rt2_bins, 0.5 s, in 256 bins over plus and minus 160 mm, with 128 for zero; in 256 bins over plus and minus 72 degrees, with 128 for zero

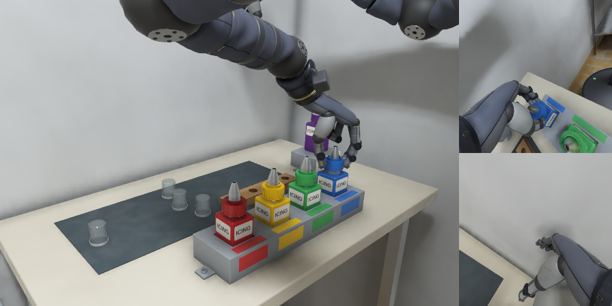R 681 -190 314, 0 0 -100, 100 0 0, 96, tips 15 -12 123, 21 106 124, 4 106 125, -13 107 122, -28 104 102. L 383 -132 104, 0 0 -100, 50 87 0, 30, tips 16 -23 124, 24 -68 126, 6 -69 125, -10 -43 56, -22 -42 51. Camera 21 504 374, 67 -66 -34, -70 -72 0

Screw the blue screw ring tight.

0 128 128 128 128 128 128 0 128 128 128 128 128 128 128 128 128 128 128 128 128 128 128 128 129 127 128 128 127 216 128 128 128 128 128 128 128 128 128 128 128 128 128 128 128
